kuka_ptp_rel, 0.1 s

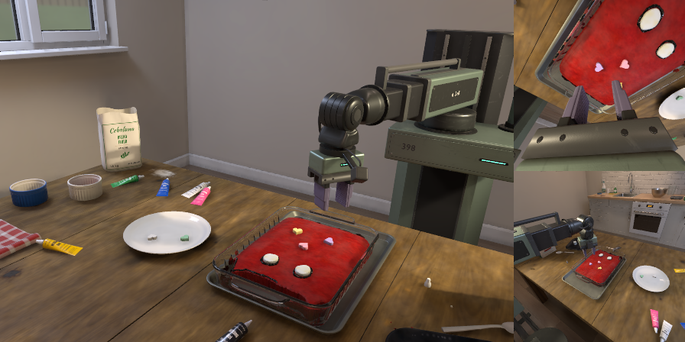R joints 15 52 52 0 -90 -70, 537 -130 146, 0 0 -100, 82 -57 0, 40. Torso joints 619. Camera 1282 133 495, -80 -48 -35, -52 85 3

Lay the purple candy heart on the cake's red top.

END
